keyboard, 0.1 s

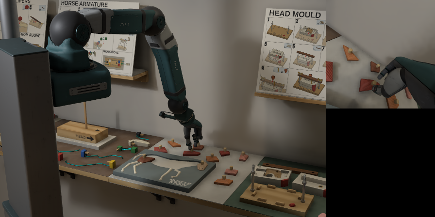R 107 778 1879, 0 100 0, 65 0 76, 10, tips 15 29 124, 16 65 125, 7 43 74. Camera 820, -1 31 95, 100 2 0

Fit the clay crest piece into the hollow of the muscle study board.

> f3 w1 x7
